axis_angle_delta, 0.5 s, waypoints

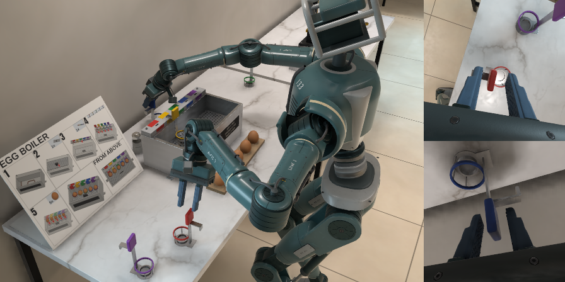R 726 -67 107, 53 -11 -84, 21 98 1, 32. L 314 446 164, 1 39 -92, 100 -5 0, 32. Base. Camera -84 1220 1005, 31 -75 -59, -92 -38 -1

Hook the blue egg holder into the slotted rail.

right position: 0.0 0.0 0.0; rotation: 0.09 0.15 -0.98 0.5; gripper: 0.0
left rotation: -0.98 -0.02 -0.19 0.6
base: 0.0 0.0 0.0
